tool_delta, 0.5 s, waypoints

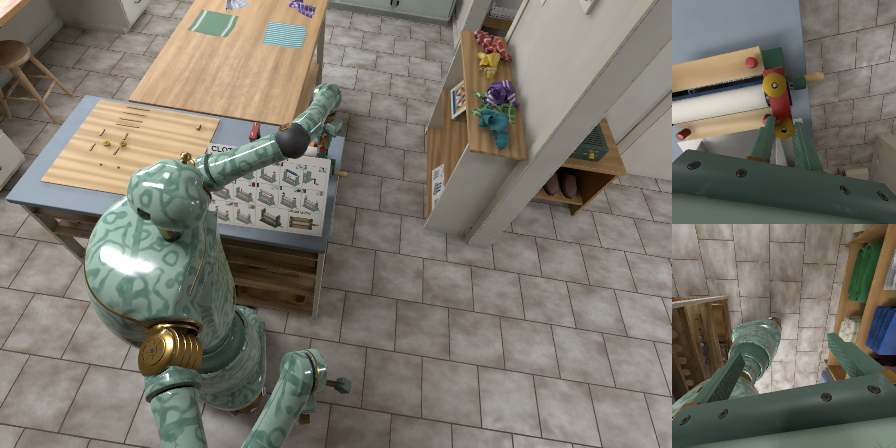R 4 946 144, 1 100 0, 12 0 -99, 110. L 43 1015 1007, 0 100 -2, 85 -1 -52, 24. Base. Camera 1219, 7 84 54, 100 -9 0

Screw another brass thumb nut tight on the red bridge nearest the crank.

R500500500500499500500 L500501500500501622476 B500500500
